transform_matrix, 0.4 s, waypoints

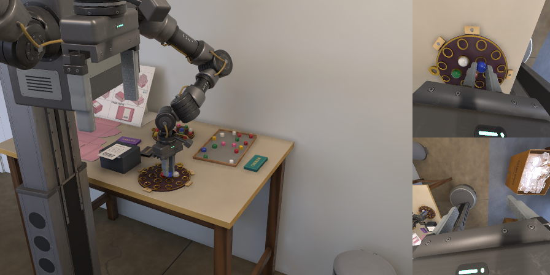R 414 -480 591, 0 0 -100, 0 -100 0, 110. L 180 253 50, 0 0 -100, -36 -93 0, 21. Base. Camera 687 -928 779, -27 87 -42, 96 30 0
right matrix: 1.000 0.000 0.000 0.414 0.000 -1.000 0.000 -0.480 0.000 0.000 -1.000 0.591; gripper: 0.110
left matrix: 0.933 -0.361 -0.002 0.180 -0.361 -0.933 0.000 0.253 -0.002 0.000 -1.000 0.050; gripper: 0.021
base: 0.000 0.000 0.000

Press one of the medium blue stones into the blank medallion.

right matrix: 1.000 -0.001 0.001 0.413 -0.001 -1.000 0.000 -0.479 0.001 0.000 -1.000 0.591
left matrix: 0.933 -0.360 -0.003 0.180 -0.360 -0.933 0.000 0.253 -0.002 0.001 -1.000 0.046; gripper: 0.000
